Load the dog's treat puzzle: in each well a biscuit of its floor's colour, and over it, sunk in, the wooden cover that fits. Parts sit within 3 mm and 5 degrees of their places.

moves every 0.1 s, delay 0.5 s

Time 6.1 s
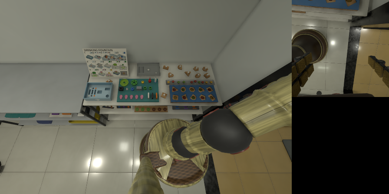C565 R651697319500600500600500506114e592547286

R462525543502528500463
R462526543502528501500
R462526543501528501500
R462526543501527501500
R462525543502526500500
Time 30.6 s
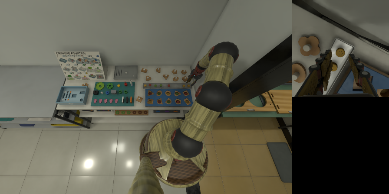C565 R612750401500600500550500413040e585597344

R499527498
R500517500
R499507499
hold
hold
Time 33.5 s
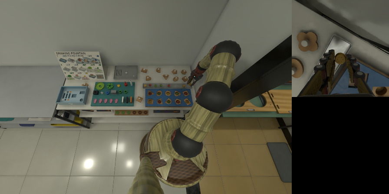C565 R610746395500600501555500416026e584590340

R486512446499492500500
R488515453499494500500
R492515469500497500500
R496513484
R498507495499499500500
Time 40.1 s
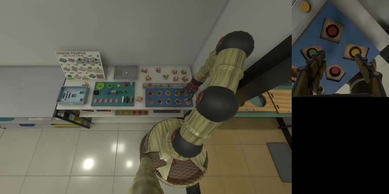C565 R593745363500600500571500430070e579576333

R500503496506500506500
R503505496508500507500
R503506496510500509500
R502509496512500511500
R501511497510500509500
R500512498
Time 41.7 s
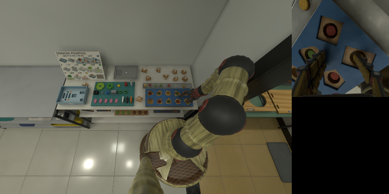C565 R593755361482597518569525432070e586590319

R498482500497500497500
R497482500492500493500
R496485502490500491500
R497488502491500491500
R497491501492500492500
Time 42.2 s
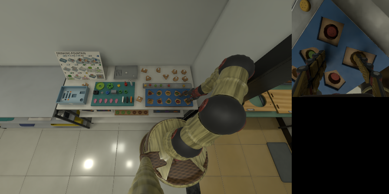C565 R593753362482597518569525432070e585588318

R497492500493500493500
R498494499495500495500
R499496499
hold
hold
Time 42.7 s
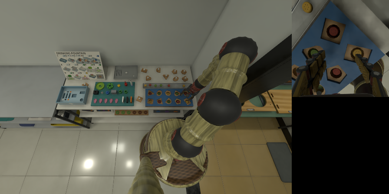C565 R593747362494600506571508430070e583579329

hold
R501499513500500500470
R504499528
R507501546
R509503556
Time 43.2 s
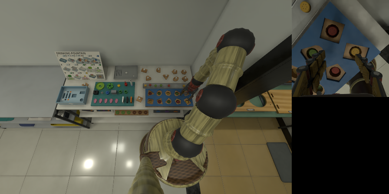C565 R593745363500600500571500430070e580575335

R510504563
R510504561
R508505548
R505506532
R502503515
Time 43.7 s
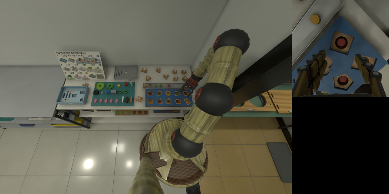C565 R595747379500600499571499430063e579581341

R500500504
hold
hold
hold
R500512500
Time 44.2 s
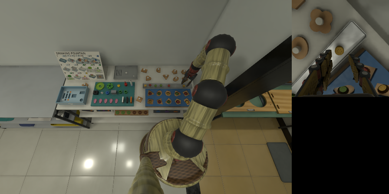C565 R599750400500600499571499430040e579592348

R500524499
R499526498
R500517499
hold
R499501497
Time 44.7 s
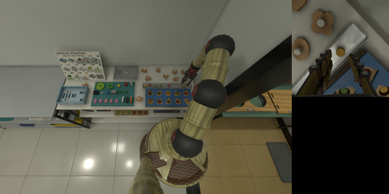C565 R599752401500600500571500430040e579593349

hold
R499499499500500500485
hold
hold
hold
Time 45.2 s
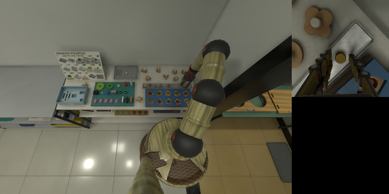C565 R599760400500600500571500430040e580599351

hold
hold
hold
hold
hold
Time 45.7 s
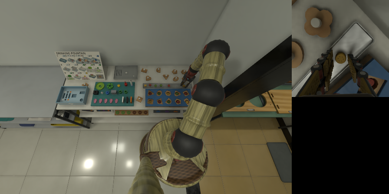C565 R599760401500600500571500430027e580600351

hold
R499497498
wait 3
R499486499
R498473498
R493463496
R484465490
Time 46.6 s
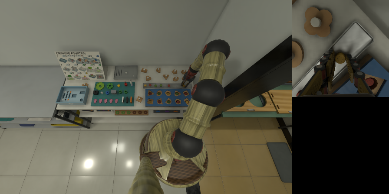C565 R599760400500600500571500430026e580599351

R472472484
R461482478500500500500
R452492473
R447499471
R445505469
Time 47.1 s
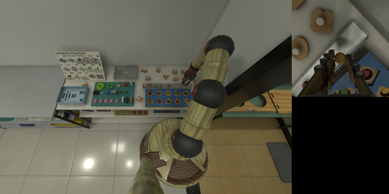C565 R596748399500600500571500430026e577589347

R446509470
R451512472
R457514476
R471515483
R485513491
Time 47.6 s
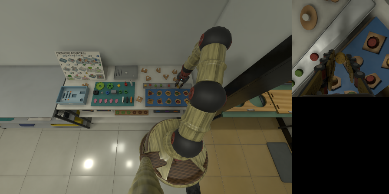C565 R574745386501600500571500430026e564579344

R496508496
hold
hold
hold
hold
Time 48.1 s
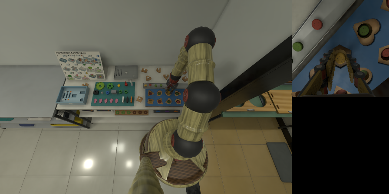C565 R556752377501600500571499430026e553582346

R501498500
R501498500500500500514
hold
hold
hold
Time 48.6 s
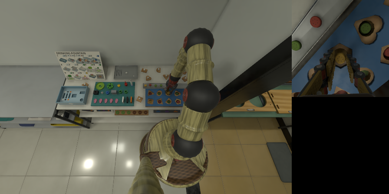C565 R556753376500600500571500430026e553583347

hold
hold
hold
hold
R503491510
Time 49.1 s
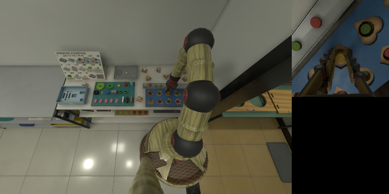C565 R556753376500600500571500430032e553583346

R505485523
R508486543
R510495552
R510500550
R508501537
R504499518
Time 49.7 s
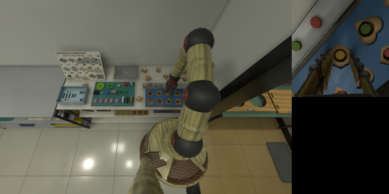C565 R557751379500600500571500430040e554582346

R501498505
R499497498
hold
hold
R500513500
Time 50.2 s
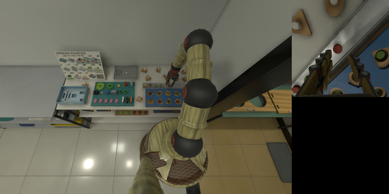C565 R561750400500600499571499430040e555588350

R500524499
R500527498
R500517499
R499507498
hold
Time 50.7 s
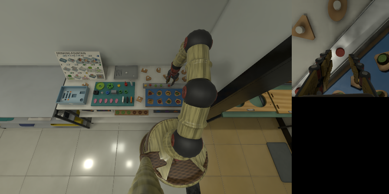C565 R561750401500600500571500430040e555589352

R499498499
R500499499500500500485
hold
hold
hold
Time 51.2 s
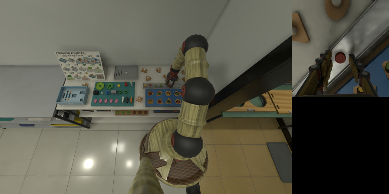C565 R561760401500600500571500430040e555596354

hold
hold
hold
hold
hold
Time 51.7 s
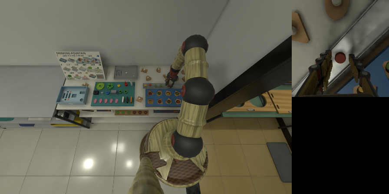C565 R561760401500600500571500430037e556596354

hold
R499484499
R499471497
R495462492
R490465481
R482472469
R475482457
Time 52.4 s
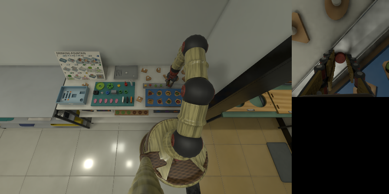C565 R561759401500600499571499430026e555595354

R470493448
R468500445
R467506443
R468510444
R470513447
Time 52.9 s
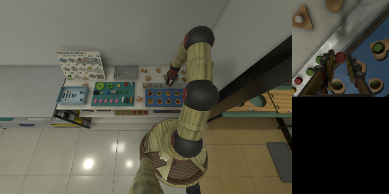C565 R554744390500600500571500430026e551579345

R474514453
R483515468
R492513484
R498508494
hold
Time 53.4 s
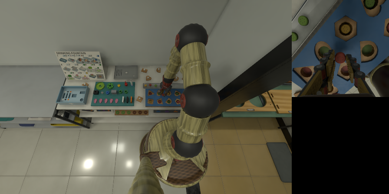C565 R539747363501600500571500430026e540576340

R501499499
hold
hold
Re500502507
R501499499500500500514
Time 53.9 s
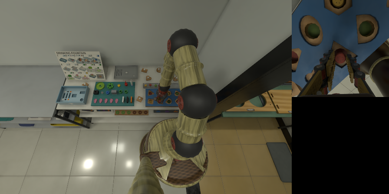C565 R534753354500600500571500430026e535580340

hold
hold
R501498499
hold
hold
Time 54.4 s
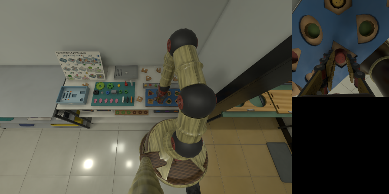C565 R534753354500600500571500430026e535580341

hold
hold
hold
hold
hold
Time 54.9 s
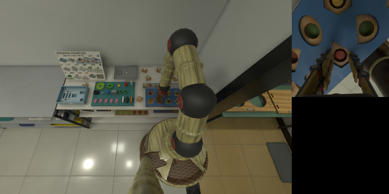C565 R534753354500600500571500430040e535580341

hold
R502499499
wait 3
R496490509501501500500
R491482522501502500500
R482484541500505500500
R476493553499508500500
R472499562500510501500
